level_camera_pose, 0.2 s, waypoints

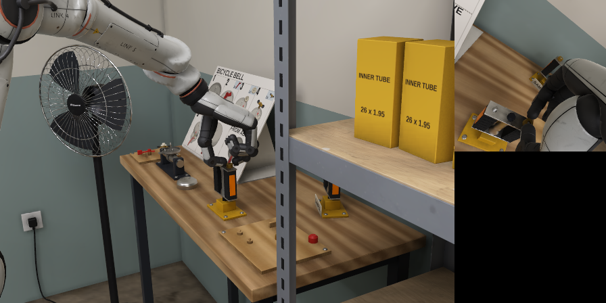R -7 384 1107, 0 100 0, 95 0 32, 3, tips 25 49 154, 26 82 157, 10 64 104, -14 58 94, -31 57 84. Camera 506, -1 30 95, 100 4 0
R498596527500600500595500532003t500500500i500500500m500500500r500500500l500500500

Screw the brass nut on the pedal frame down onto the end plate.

R498596527500600500595500532008t495497500i505502500m500500499r500500499l501500499
